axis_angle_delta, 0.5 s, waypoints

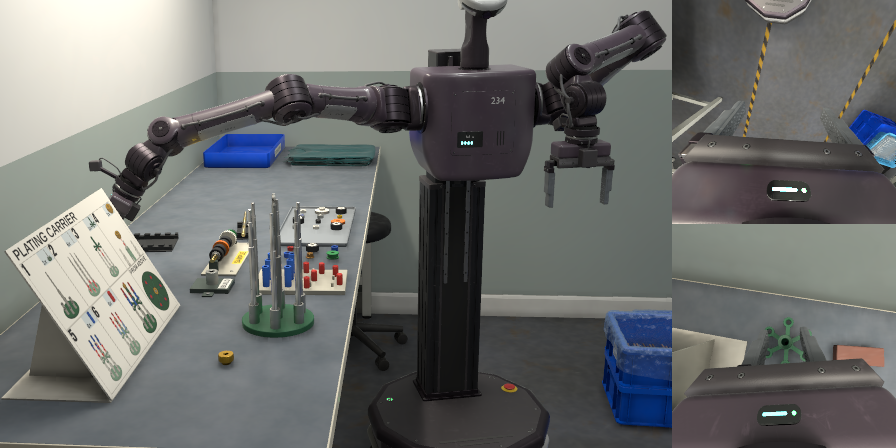R 229 -933 123, 1 -56 -83, -100 -1 0, 45. L 506 77 231, 0 0 -100, 0 100 0, 110. Base. Camera 2030 -665 659, -95 15 -28, 16 99 -1

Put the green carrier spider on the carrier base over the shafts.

right position: 0.0 0.0 -4.4; rotation: 0.03 0.07 -1.00 0.2
left position: 0.0 0.0 0.0; rotation: -0.68 -0.74 0.01 0.1
base: 0.0 0.0 0.0
